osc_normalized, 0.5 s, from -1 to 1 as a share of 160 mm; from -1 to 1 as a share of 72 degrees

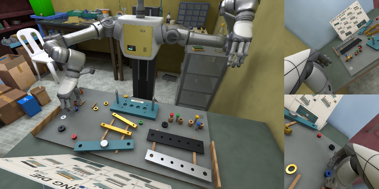R 702 -151 41, 0 0 -100, 100 -8 0, 28, tips 15 29 134, 25 72 136, 6 73 136, -10 44 71. L 429 521 274, 0 0 -100, -100 0 0, 104, tips 9 10 133, 25 -112 135, 7 -113 135, -11 -113 131. Base. Camera 1085 298 517, -75 -20 -63, -27 96 2

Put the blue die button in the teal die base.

[0.000, -0.002, -0.040, 0.000, 0.000, 0.000, 0.47, 0.000, 0.000, 0.000, -0.004, -0.008, 0.003, 0.000, -0.007, 0.000, 0.000, 0.000, 0.000, 0.000, 0.000, 0.000, 0.000, 0.000, 0.000, -1.00, 0.000, 0.000, 0.000, 0.000, 0.000, 0.000, 0.000, 0.000, 0.000, 0.000, 0.000, 0.000, 0.000, 0.000, 0.000]
